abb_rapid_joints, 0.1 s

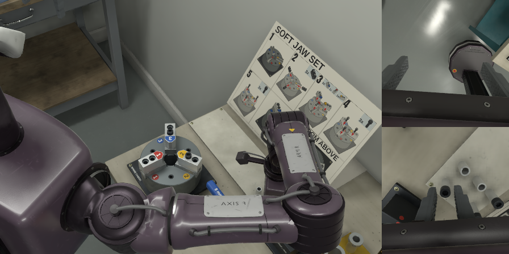R joints 106 64 -126 99 -68 4 13, 456 -367 920, 0 0 -100, 93 36 0, 26. L joints -25 145 26 90 -78 48 121, 496 345 1215, 0 0 -100, 0 -100 0, 110. Torso joints 779. Base. Camera -191 -500 1973, 55 31 -78, 51 -86 1
T_ROB_R: MoveAbsJ [106.2,64.0,-125.6,99.3,-68.2,3.6,12.9], vmax, fine, tool0;
T_ROB_R: g_MoveTo 25.6;
T_ROB_L: MoveAbsJ [-24.8,145.2,26.4,89.6,-77.6,48.2,120.6], vmax, fine, tool0;
T_ROB_L: g_MoveTo 110.0;
Set_torso [779.1];
Set_base [0.0,0.0,0.0];

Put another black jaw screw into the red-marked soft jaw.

T_ROB_R: MoveAbsJ [105.8,63.9,-125.6,99.2,-67.8,3.4,12.8], vmax, fine, tool0;
T_ROB_L: MoveAbsJ [-24.9,145.1,26.4,89.6,-77.6,48.1,120.7], vmax, fine, tool0;
